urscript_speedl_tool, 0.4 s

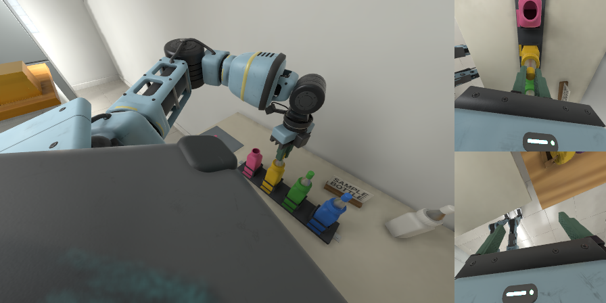R 413 308 -252, 1 100 0, 52 -1 -85, 110. L 181 368 332, -1 100 1, 87 0 50, 17. Base. Head 58 47. Camera 560, 0 73 69, 100 0 0

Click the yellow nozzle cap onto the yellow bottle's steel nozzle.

speedl(in_tool([0.000, 0.000, 0.000, 0.00, 0.00, 0.00]), a=5) # right
rq_move(0) # right
speedl(in_tool([0.000, 0.000, 0.015, 0.00, 0.00, 0.00]), a=5) # left
rq_move(182) # left
set_base([0.000, 0.000, 0.000])
set_head([0.00, 0.00])
